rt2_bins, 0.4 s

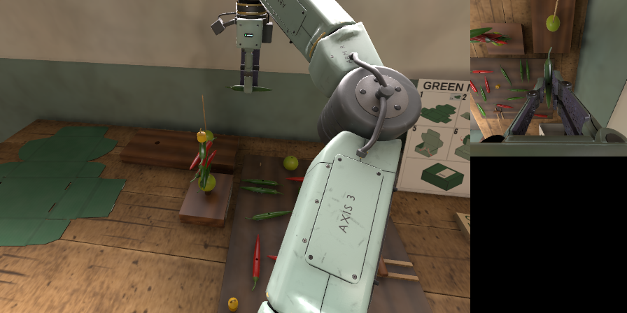R 797 61 1121, 0 0 -100, 100 1 0, 12. Base. Camera 240 12 1358, 75 11 -65, 15 -99 0

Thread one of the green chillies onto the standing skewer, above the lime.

0 128 128 128 128 128 128 235 129 164 128
